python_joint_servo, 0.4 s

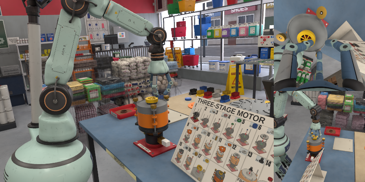R joints 18 6 108 3 59 68, 391 -127 1077, -1 0 -100, 5 -100 0, 38, tips 0 -27 147, 23 13 147, -23 14 147. Torso joints 273. Base. Camera -186 -898 1327, 50 83 -24, 85 -53 -8
arm.servo_j([0.320, 0.097, 1.883, 0.054, 1.037, 1.178])
arm.gripper.move(0.038)
arm.move_thumb(0.000, -0.027, 0.147)
arm.move_index(0.023, 0.013, 0.147)
arm.move_middle(-0.023, 0.014, 0.147)
torso.move(0.273)
base.move(0.000, 0.000, 0.000)

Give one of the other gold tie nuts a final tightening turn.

arm.servo_j([0.246, 0.164, 1.780, 0.039, 1.067, 0.450])
arm.move_index(0.023, 0.013, 0.146)
